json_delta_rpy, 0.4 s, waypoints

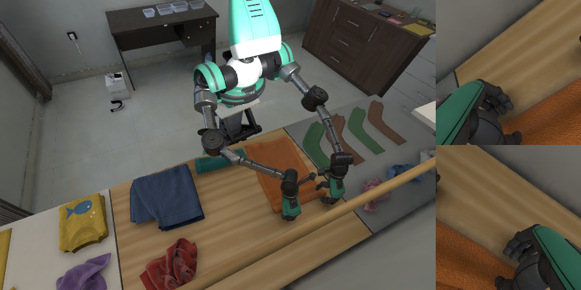R 641 -136 837, -29 14 -95, 94 -16 -31, 35, tips 15 22 124, 21 72 125, 4 72 125, -12 73 121, -27 75 109. L 676 41 838, -29 -5 -96, -95 16 27, 36, tips 15 -21 124, 21 -72 125, 4 -72 125, -12 -73 121, -28 -75 109. Base. Camera 767 -583 1738, -52 31 -80, 51 86 1

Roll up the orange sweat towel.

{"right": {"position": {"x": -6.5, "y": -5.5, "z": -15.1}, "rotation": {"roll": 0.4, "pitch": 0.8, "yaw": -0.3}, "thumb": {"thumb_x": 0.0, "thumb_y": -0.2, "thumb_z": 0.0}, "middle": {"middle_x": 0.0, "middle_y": -0.1, "middle_z": 0.0}, "little": {"little_x": 0.1, "little_y": 0.2, "little_z": 0.0}}, "left": {"position": {"x": -7.7, "y": -6.2, "z": -15.3}, "rotation": {"roll": 0.7, "pitch": 3.0, "yaw": 0.0}, "thumb": {"thumb_x": 0.1, "thumb_y": 0.1, "thumb_z": 0.0}, "index": {"index_x": 0.0, "index_y": -0.1, "index_z": 0.0}, "middle": {"middle_x": 0.0, "middle_y": 0.1, "middle_z": 0.0}, "little": {"little_x": 0.0, "little_y": -0.8, "little_z": 0.0}}, "base": {"forward": 0.1, "left": 0.0, "turn_left": 0.0}}
